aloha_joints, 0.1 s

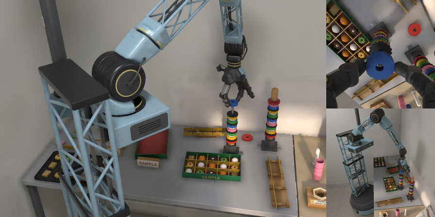R joints -1 52 17 103 -29 29 32, 701 155 1069, 0 -1 -100, 100 9 0, 44, tips 0 -36 176, 30 94 177, 0 31 178, -30 102 174. Torso joints 818. Base. Camera -409 -1048 2009, 44 74 -51, 84 -54 -6
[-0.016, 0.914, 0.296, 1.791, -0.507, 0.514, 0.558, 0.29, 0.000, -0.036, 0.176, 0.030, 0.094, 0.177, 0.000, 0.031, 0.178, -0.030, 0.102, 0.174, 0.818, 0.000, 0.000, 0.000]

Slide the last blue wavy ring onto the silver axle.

[-0.025, 0.934, 0.284, 1.786, -0.512, 0.492, 0.563, 0.19, 0.000, -0.028, 0.174, 0.030, 0.094, 0.177, 0.000, 0.019, 0.175, -0.030, 0.108, 0.170, 0.818, 0.000, 0.000, 0.000]
